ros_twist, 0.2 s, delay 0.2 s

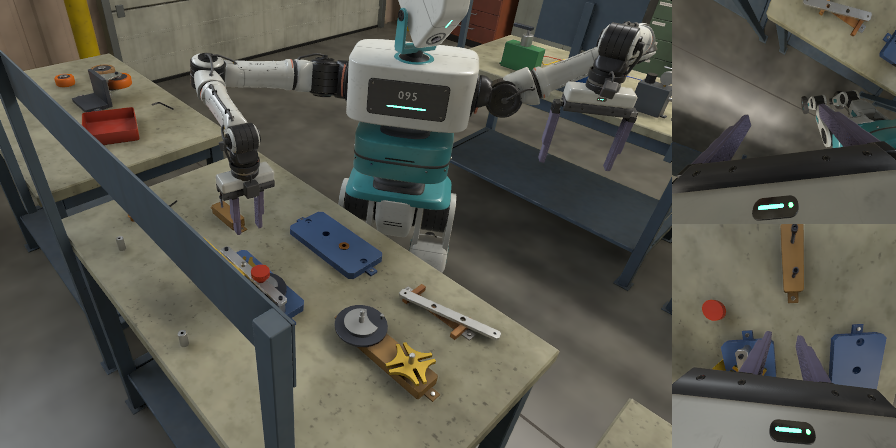R 418 -345 74, -7 -5 -100, -68 73 0, 46. L 296 393 313, 0 0 -100, 0 -100 0, 128. Base. Camera 1364 60 862, -78 -15 -61, -21 98 3

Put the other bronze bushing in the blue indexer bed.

right_twist: {linear: {x: 0.004, y: -0.243, z: -0.004}, angular: {x: -0.04, y: 0.05, z: -0.36}}
right_gripper: {position: 0.046}
left_twist: {linear: {x: 0.000, y: 0.000, z: 0.000}, angular: {x: 0.00, y: 0.00, z: 0.00}}
left_gripper: {position: 0.128}
cmd_vel: {linear: {x: 0.000, y: 0.000}, angular: {z: 0.00}}
